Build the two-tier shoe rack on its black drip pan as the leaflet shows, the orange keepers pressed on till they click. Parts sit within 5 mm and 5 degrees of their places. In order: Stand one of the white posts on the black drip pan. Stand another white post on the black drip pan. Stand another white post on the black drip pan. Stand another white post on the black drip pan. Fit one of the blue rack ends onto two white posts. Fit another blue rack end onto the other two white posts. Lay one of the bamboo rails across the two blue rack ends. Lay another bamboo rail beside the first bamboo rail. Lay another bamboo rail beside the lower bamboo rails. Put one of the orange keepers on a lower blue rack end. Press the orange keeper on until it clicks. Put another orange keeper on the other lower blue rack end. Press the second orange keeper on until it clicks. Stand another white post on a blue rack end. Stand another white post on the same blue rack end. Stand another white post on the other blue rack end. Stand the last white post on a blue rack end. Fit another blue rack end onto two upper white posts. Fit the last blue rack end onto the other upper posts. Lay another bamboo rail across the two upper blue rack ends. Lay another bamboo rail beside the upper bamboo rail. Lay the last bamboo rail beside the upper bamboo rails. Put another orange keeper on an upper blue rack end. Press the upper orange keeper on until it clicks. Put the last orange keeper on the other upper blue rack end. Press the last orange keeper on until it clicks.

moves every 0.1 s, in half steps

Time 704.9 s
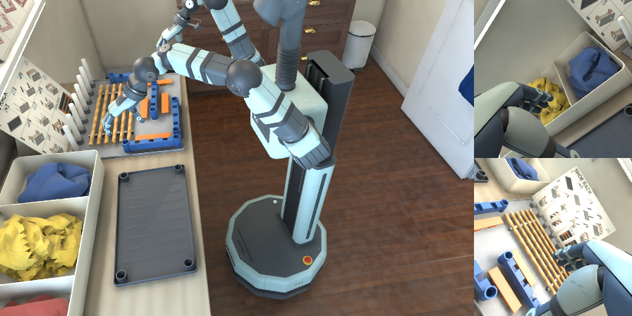C548 R434694563500600501407500465081t513490603i518589604m503590605r489590602e482623524 L413685444501600500593499536081t513510603i518411604m503411605r489410602e503634431

R503498500 L504498498
hold
Li501500500r500509501
Lm501500500r500536496
Li502500500m502500500r502553473
Lr502543457
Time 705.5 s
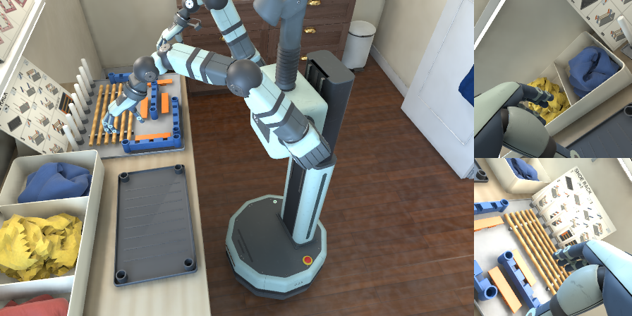C548 R434694564500600501407500464081t513490603i518589604m503590605r489590602e482623524 L413685444501600500593499536081t513510603i519411604m504411605r489436601e503634431

Lr502519463
hold
Lr500501494
Lr500499496
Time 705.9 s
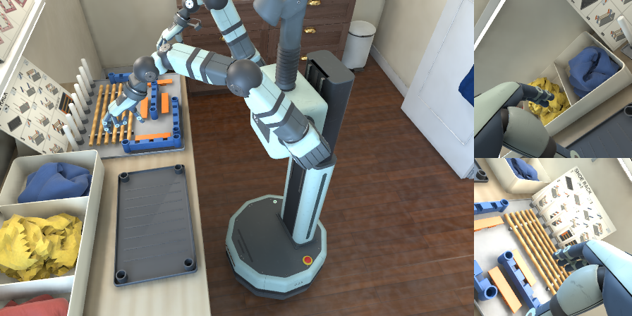C548 R434694564500600501407500465081t513490603i518589604m503590605r489590602e482623524 L413685444501600500593499536081t513511603i520411604m505411605r491467559e503634431

R504494498 L503496500
R504484498e498488499 L503486500e496488502
R503470497e497472500 L504470498e497472500
R503458497e497460500 L504456498e497460500
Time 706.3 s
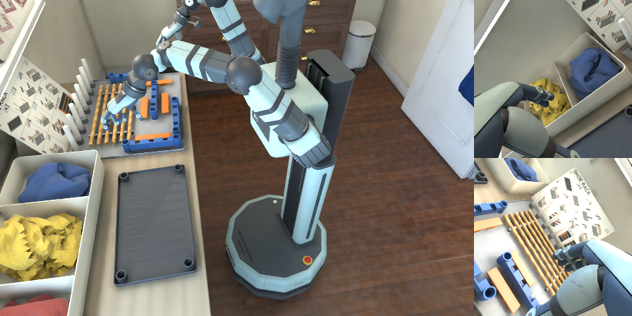C548 R434691563500600501407500465081t513490603i518589604m503590605r489590602e482620524 L413682445501600500593499536081t513511603i520411604m505411605r491466556e503631432

R504448498e502456501 L504448498e499458504
R503444500e503454500 L504444498e498458506
R503448500e500456500 L504450498e497458503
R503454500e497458500 L503456500e496460502
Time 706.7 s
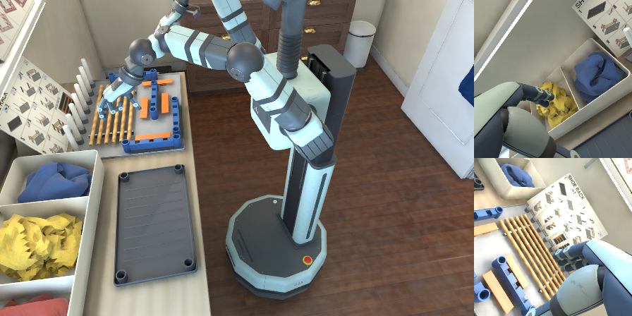C548 R434681563500600501407500464081t513490603i518589604m503590605r489590602e483611524 L413671444501600500593499536081t513511603i520411604m505411605r491466556e503622432

R503456500e497458500 L501458498e496460502
R501456498e497458500 L503458497e496460502
R503456497e497458500 L504458498e497458500
R504456498e497458500 L504456498e499458502
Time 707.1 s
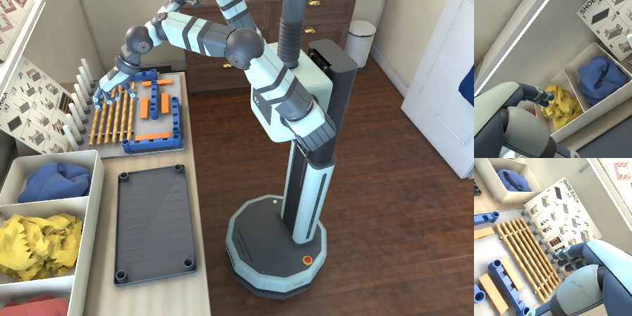C548 R434672563500600501407500465081t513490603i518589604m503590605r489590602e483602524 L413663444501600500593499536081t513511603i520411604m505411605r491466556e503613432

R504454498e499458502 L504454498e497458503
R504454498e499458502 L504454498e497460503
R503456500e497458500 L503456500e496460502
R503460500e494458501 L504460498e496460499
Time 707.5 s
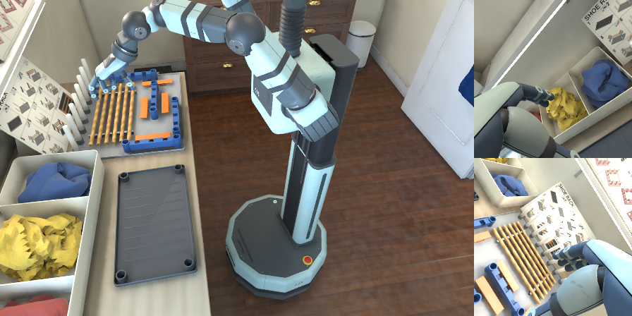C548 R434662563500600501407500464081t513490603i518589604m503590605r489590602e483593524 L413654444501600500593499536081t513511603i520411604m505411605r491466556e503604432

R504470498e490462502 L504470498e495462496
R504484498e492478501 L504484498e495476496
hold
hold
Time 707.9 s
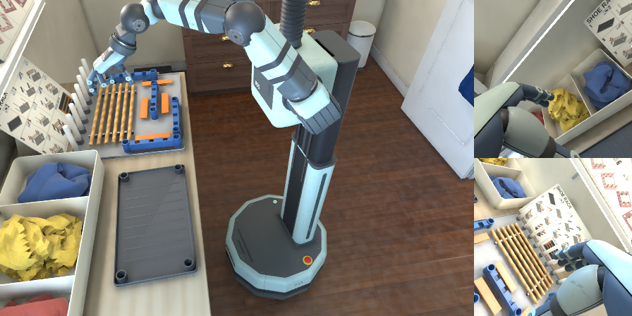C548 R434659563500600501406500465081t513490603i518589604m503590605r489590602e482587524 L413650444501600500593499536081t513511603i520411604m505411605r491466556e503599431

hold
hold
R500514500501506498500 L504502493t500499500i500503501m500501500
R494534501501512496500 L503508490500502500500t500496501i500507501m500504500
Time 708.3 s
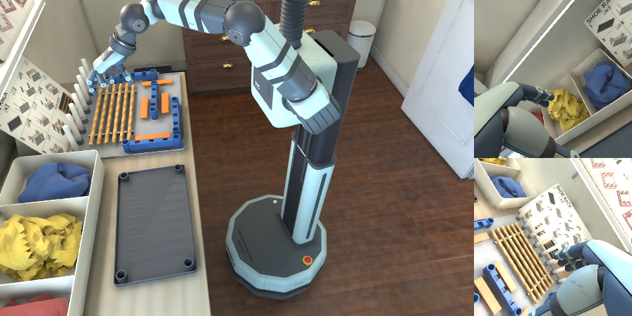C548 R434660564501600501406501466081t513490603i518589604m503590605r489590602e481588524 L413650444501600500593499536081t513510603i520412605m505411605r491466556e503599431

R486564501500520490500 L501514486t500493501i500510501m500507500
R483588504500526487500 L499514486500502500500t500491501i500510500m500510500
R489602507504528485500 L500514487500502500500t500490500i500510500m500511500
R500604510507528485500 L502514488t500489500i500510500m500511500
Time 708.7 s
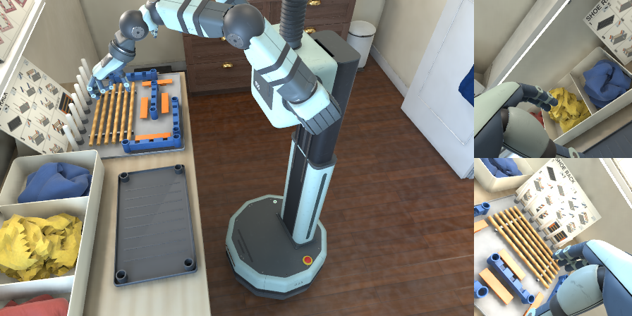C548 R430677565509600501402509482081t513490603i518589604m503590605r489590602e471594522 L413653442501600500594499535064t513500605i520425605m505422605r491466556e502599428

R511604509511526483500e433556478 L503516484502504501500t500489500i500510500m500511500
R519602508512524482500e434562476 L504518480t500494500i500504500m500510500
R529600506515520482500e439564476 L502522476500504500500t500495500i500504500m500505500
R539598506517516483500e444566477 L502524476500504500500t500496500m500504500
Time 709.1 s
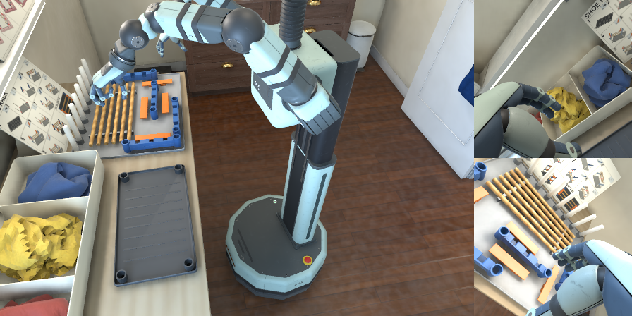C548 R434699567522597507403522500081t513490603i518589604m503590605r489590602e458606518 L412657438501600501595499533045t513491604i520433606m505433605r491466556e502599424

R548594508520512483500e448572475 L501524477499504502500t500496500m500502500
R554592511521510481500 L501524480499504502500t500496500i500503500m500503500r500500499
R559588510522506479500 L501524477500504500500t501487498i500507499m500507498r500500498
R562586510522502479500 L502524476500504500500t500499500i500500499m501500500r501500500
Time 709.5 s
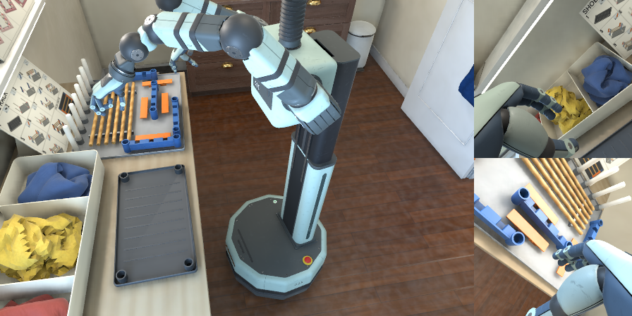C548 R444718570536591518407535511081t513490603i518589604m503590605r489590602e448621513 L412663434501600500595499530033t513484604i520438605m505438605r491466555e501600419

R568582509522498479500 L500524474500504500500i500497500m500498500r500500501
R572578507524494481500 L501524477500504500500m500496501
R576576508522488482500e480608465 L501524477500504500500
R576576506520482483500 L501526477500504500500
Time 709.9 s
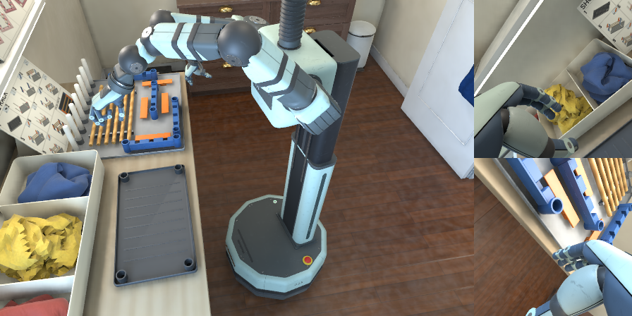C548 R458735572547581534412545514081t513490603i518589604m503590605r489590602e442641507 L411668429501600500596499527037t513485604i520435605m505436605r491466556e500602415

R576578506517480483500 L499526476500504500500
R574580502514476483500 L501524477
R570584501510476485500 L501526477500504500500
R565586500506476489500e530624470 L501526477
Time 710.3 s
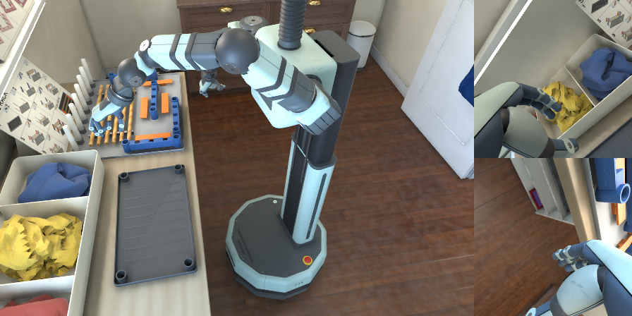C548 R473752574550571550417555505081t513490603i518589604m503590605r489590602e443665502 L411674425501600500597499524038t513486604i520435605m505435605r491466556e499604411

R562588500504476493500e540620476 L502526476502504501500
R558590502499478494500e547612484 L502524476500504503500
R556592505497482497500 L499524476499504502500
R553592508497484500500 L501526477500504500500
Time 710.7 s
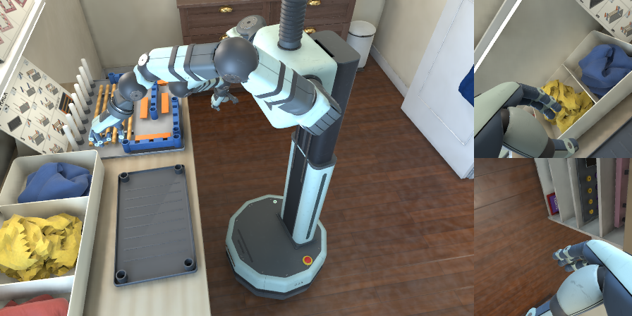C548 R485771574545569557419558492081t513490603i518589604m503590605r489590602e452689499 L410680420500600500598500522038t513486604i520435605m505435605r491466556e498606407

R552594512497486503500 L499526479500504500500
R551592516498486506500 L501526477500504500500
R550592521498488506500 L499524476500504500500
R551590524498488506500 L499526476500504500500
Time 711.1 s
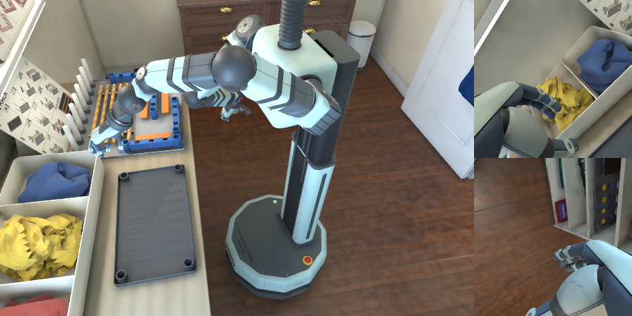C548 R495791577537571559419556483081t513490603i518589604m503590605r489590602e461706507 L410685415501600500598499519038t513486604i520435605m505435605r491466556e497609403

R552588525498486509500 L499526479500504500500
R554586526498486509500 L499524479500504500500
R556584526497486510500 L501522477500504500500
R559580520495486509500 L499522479500504503500
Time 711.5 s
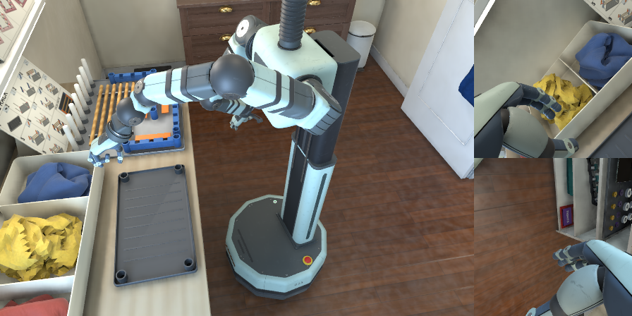C548 R506809583528574561418551475081t513490603i518589604m503590605r489590602e475719520 L409691411501600500599499516038t513486604i520435605m505435605r491466556e496612400

R559574513494484511500 L501522480500504503500
R559568504494484511500 L501524480500504500500
R559558494493486512500 L501522480
R561550486493488512500 L500520482500502500500
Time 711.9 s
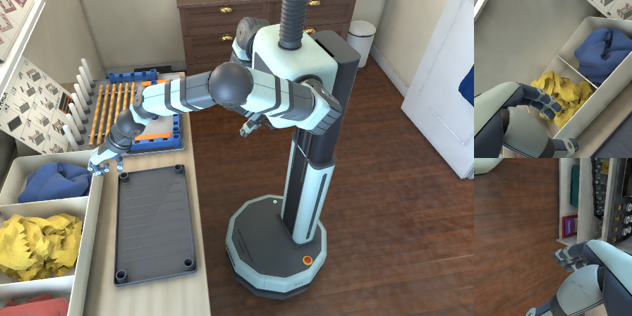C548 R518824584516579560418544464081t513490603i518589604m503590605r489590602e495727530 L409696407500600500599500513038t513486604i520435605m505435605r491466556e495615397

R563540477493488515500 L500516484500504500500
R568532465493490515500 L500512487
R568518455492492516500 L503510490
R565506450492494516500 L502510491
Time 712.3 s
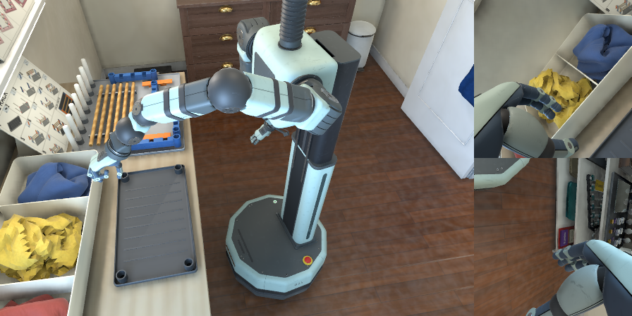C548 R530831579505582557417535457081t513490603i518589604m503590605r489590602e516729535 L408698405500600500599500512038t513486604i520435605m505435605r491466556e495617395

R554496457494496516500 L500510490500502500500
R538494467495498512500 L500510490
R521496481e534494497
hold
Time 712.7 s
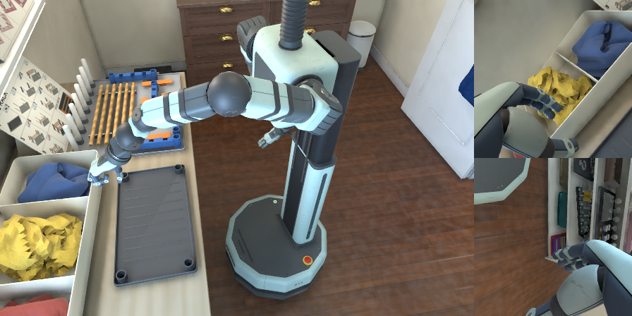C548 R540830570496584553415525454081t513490603i518589604m503590605r489590602e529727535 L408701402501600500599499511038t513486604i520435605m505435605r491466556e494618394

L502498501
R500500500
hold
hold
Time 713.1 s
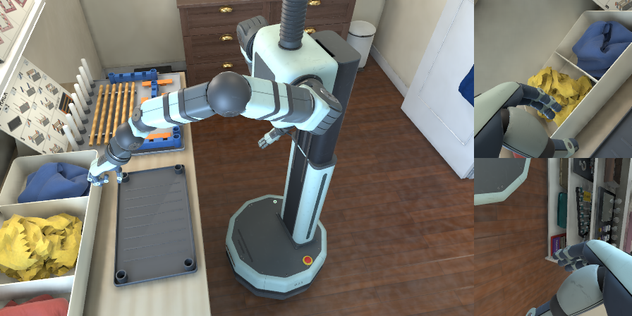C548 R540830570496585553415525454081t513490603i518589604m503590605r489590602e529727535 L408701402501600500599499511038t513486604i520435605m505435605r491466556e494618394

hold
hold
hold
L504496501
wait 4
